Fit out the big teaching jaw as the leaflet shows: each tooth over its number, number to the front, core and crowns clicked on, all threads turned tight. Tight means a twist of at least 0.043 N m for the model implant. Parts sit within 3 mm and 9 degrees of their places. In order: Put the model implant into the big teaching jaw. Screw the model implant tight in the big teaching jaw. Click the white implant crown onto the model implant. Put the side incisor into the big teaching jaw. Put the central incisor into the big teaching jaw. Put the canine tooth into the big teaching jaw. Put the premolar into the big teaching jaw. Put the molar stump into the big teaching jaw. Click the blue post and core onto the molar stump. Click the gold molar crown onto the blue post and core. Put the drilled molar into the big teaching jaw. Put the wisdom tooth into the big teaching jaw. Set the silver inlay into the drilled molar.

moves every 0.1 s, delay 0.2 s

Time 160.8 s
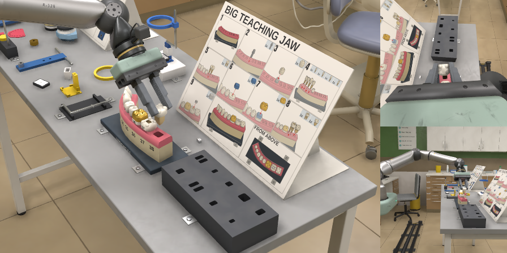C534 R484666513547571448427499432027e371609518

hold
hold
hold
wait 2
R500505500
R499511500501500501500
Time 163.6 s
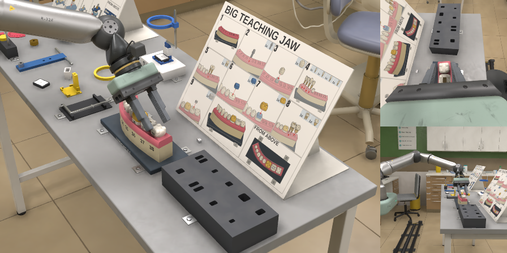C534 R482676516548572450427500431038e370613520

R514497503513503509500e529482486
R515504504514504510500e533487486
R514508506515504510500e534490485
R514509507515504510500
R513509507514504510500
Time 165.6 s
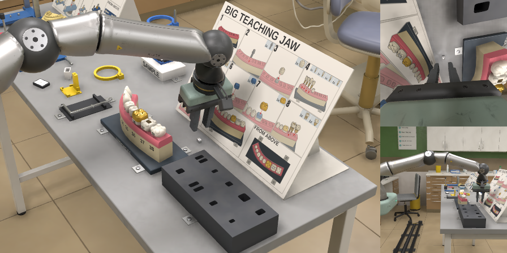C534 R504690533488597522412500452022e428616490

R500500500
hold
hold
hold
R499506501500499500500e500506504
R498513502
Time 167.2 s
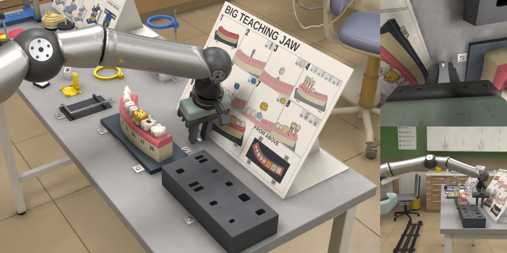C534 R503700534486597522414499450022e429622492

hold
hold
hold
R500495500
R500488500
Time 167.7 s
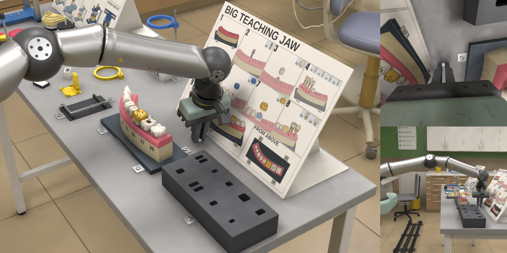C534 R503700534487597522414500450007e428621492

R499480500
R497474499
R489470496500498500500
R479468492500496500500e478465506
R470469490500494500500e471460507
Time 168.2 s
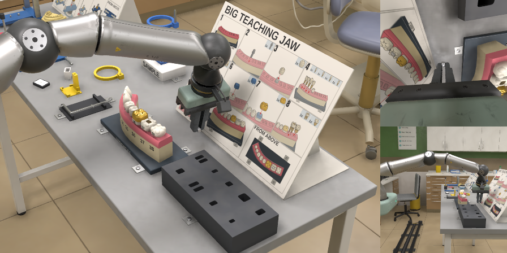C534 R502690534487597522414500450007e427617491

R465472488499493500500e468459504
R463477486499493501500e468461500
R462482486500493501500e469465498
R469491488500494500500
R476498491499495500500
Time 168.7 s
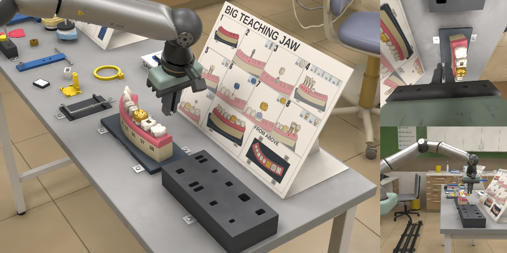C534 R485675527485597521420500440007e412595493

R485501495499497501500
R491501497500498501500
R496501498500499500500
hold
hold
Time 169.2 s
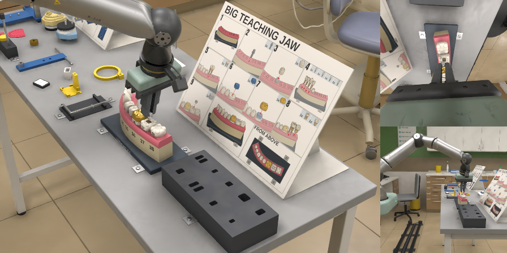C534 R475674523483597520424500435007e403586491

hold
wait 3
R499505500
R499510500
R500510500
R500507500
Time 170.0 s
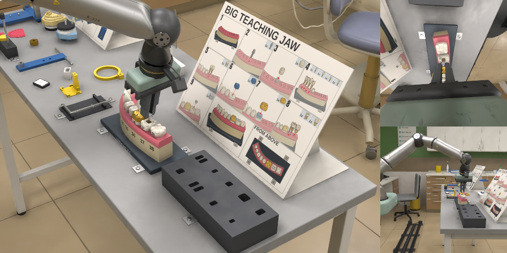C534 R475675523483597519424500435007e403586492

R500504500
hold
hold
R499503500500500501511
R500501500
R500497500500500500500
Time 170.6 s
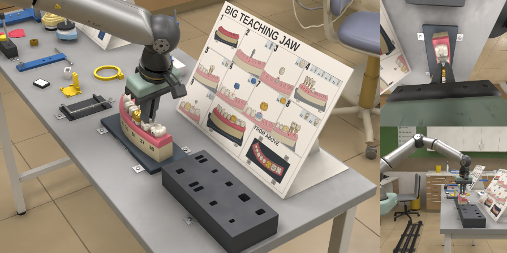C534 R475677523483597520424500435007e404587492

R500489499500500500522
R501479498500500500500e495493498
R501472496
R496467494
R492465491
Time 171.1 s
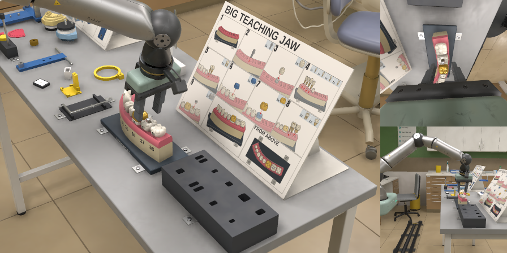C534 R476673522483597520424500435040e403585491

R490470492
R492477495
R495485497e492494498
R497491498
hold
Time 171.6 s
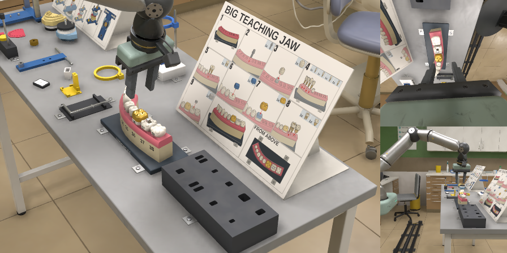C534 R472657519483597520424500435040e397576485

hold
hold
R499500500
hold
R500500500
hold
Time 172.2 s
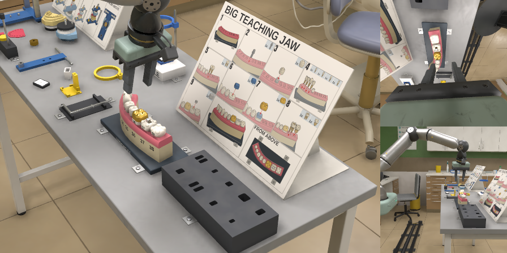C534 R471654518483597520424500435040e396576485

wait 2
R501505502498500498482
R503512504496500496500
R505522507493500494500
R507529508490500492500
R507528509490500492500
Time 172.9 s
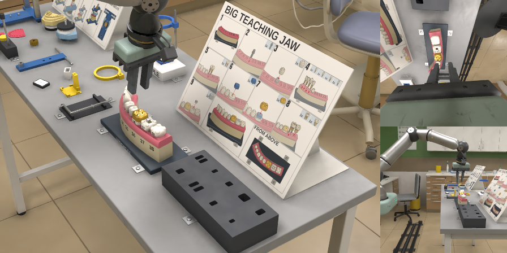C534 R472657519486598517424500435022e395577487

R506523507491500493500
R505516504494500494500
R502509503497502496500e496508510
R501504501498511499500e495508509
R500502500499523500500e496507508
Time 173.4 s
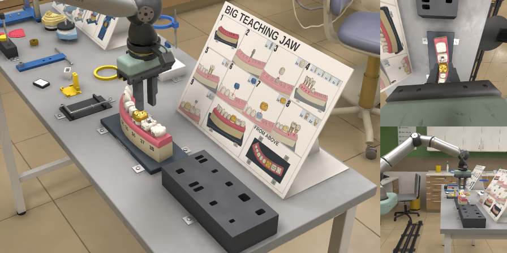C534 R475670523499600501424500435022e393584496

R500500500500535500500
R500499500500544500500
R500500500500550500500e494512512
R500501500500553500500
R500501500500554500500e494513512
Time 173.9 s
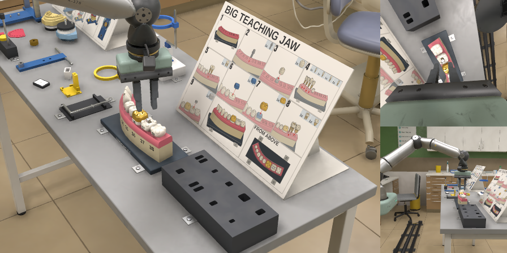C534 R475671523500600500402500480022e391588501

R500500500500554500500
R499500500500553500500e495513511
R500500500500553500500
R500500501500554500500e496514510
R501500500500554500500
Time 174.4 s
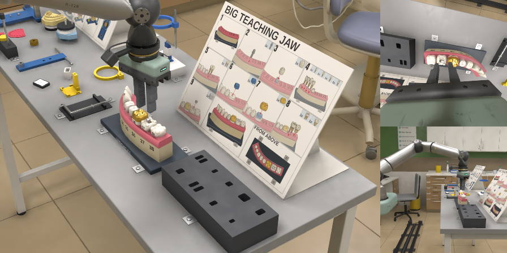C534 R475671523500600500432500573022e388595507

R500500500500553500500e497514509
R500500500500553500500
R500501500500550500500
R500500500500545500500e498511506
R500500500500536500500
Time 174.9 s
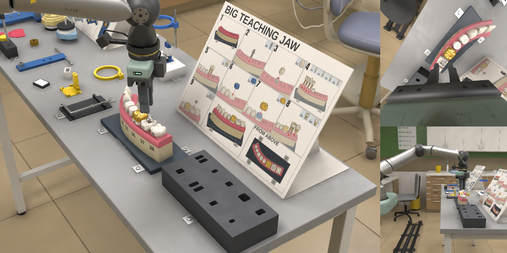C534 R475671523500600500527500596022e386602512

R500501500500525500500
R500500500500513500500
R500500500500504500500
hold
R500500500500500500500
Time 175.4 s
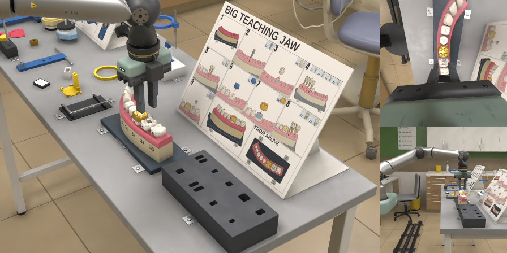C534 R475671523500600500575500566022e385606514

hold
hold
hold
R500505500
R500510500
R500514500e500508504
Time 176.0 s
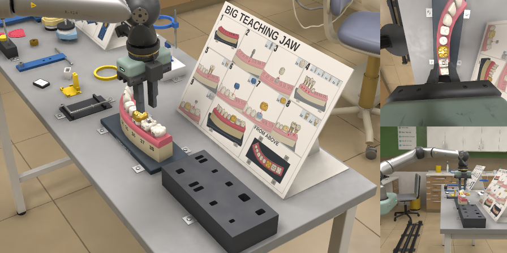C534 R475671523500600500576500565022e385606514

R500514499e500509504
R499512500
R499508500
hold
hold
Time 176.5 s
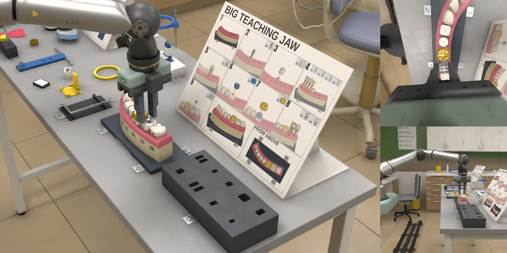C534 R475678523500600500576500565022e385609515

R501500500500500500478
hold
hold
hold
hold
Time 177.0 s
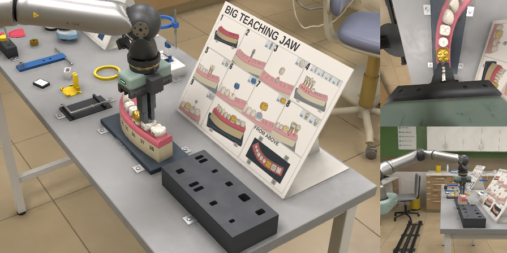C534 R475678523500600500576500565007e385610515

hold
R500498500
R500495500
R500492500
R500491500
R500492500
R500494500
hold
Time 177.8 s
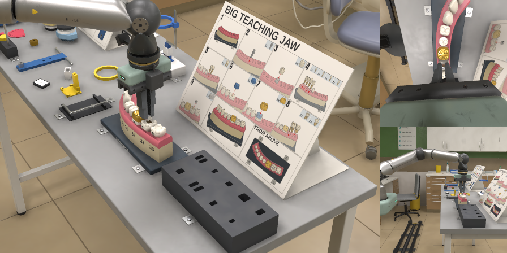C534 R475675523500600500576500565007e385608515

hold
hold
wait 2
R498500499502501501500
R496499498504501503500
R494499496508502505500
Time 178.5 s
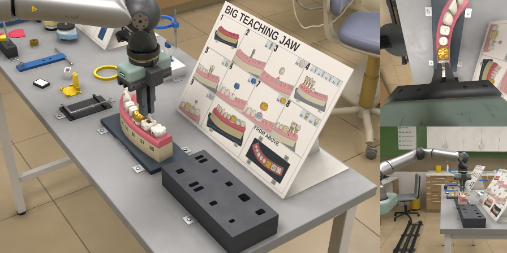C534 R475674523500600500576500565007e385607514

R493499495512504506500e506488492
R491501494514505508500
R490504494515505509500
R489507493516505509500
R489508493516505509500
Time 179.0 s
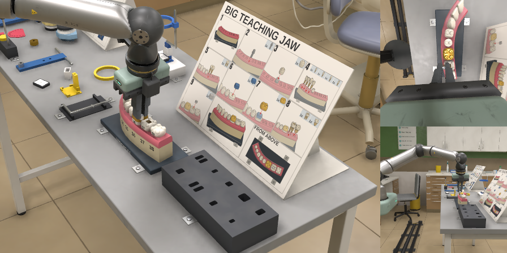C534 R471674521489597520580497560007e388602511

R489509493516505509500e514493489
R489510493516505509500e516496490
R489511493516505509500e518497489
R489512493515505509500e520499488
R489514493515505509500e521503489
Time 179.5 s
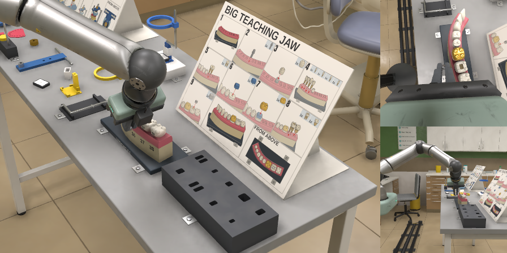C534 R465679517476584550586495550007e395596504

R489515493516505509500e524507489
R490517493516506509500e526510489
R490518493515505509500
R490519494514504508500e527511485
R492519494512504507500e527509482
